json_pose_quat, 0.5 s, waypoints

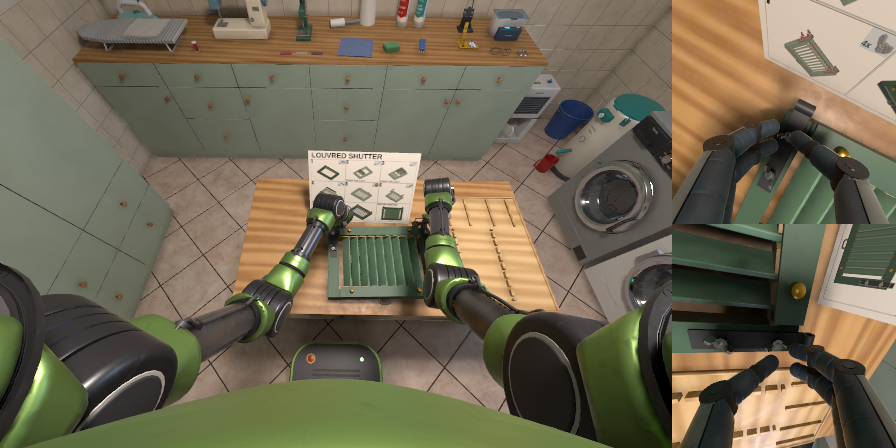R 587 -355 86, 25 -13 -96, 94 25 21, 11, tips 0 -14 145, 12 14 147, -12 13 146. L 580 24 86, 10 26 -96, 37 -91 -21, 11, tips 0 15 146, 12 -13 147, -12 -13 146. Base. Camera 101 0 965, 49 1 -87, 2 -100 0
{"right": {"position": [0.587, -0.355, 0.086], "rotation": [0.141, 0.611, 0.779, 0.026], "gripper": 0.011, "thumb": [0.000, -0.014, 0.145], "index": [0.012, 0.014, 0.147], "middle": [-0.012, 0.013, 0.146]}, "left": {"position": [0.580, 0.024, 0.086], "rotation": [0.121, -0.974, -0.179, -0.074], "gripper": 0.011, "thumb": [0.000, 0.015, 0.146], "index": [0.012, -0.013, 0.147], "middle": [-0.012, -0.013, 0.146]}, "base": [0.000, 0.000, 0.000]}

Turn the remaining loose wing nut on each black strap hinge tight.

{"right": {"position": [0.587, -0.354, 0.069], "rotation": [0.133, 0.442, 0.886, 0.051], "gripper": 0.010, "thumb": [0.000, -0.014, 0.146], "index": [0.012, 0.014, 0.146]}, "left": {"position": [0.580, 0.023, 0.070], "rotation": [0.130, -0.918, -0.372, -0.054], "middle": [-0.012, -0.014, 0.146]}, "base": [0.000, -0.001, 0.001]}
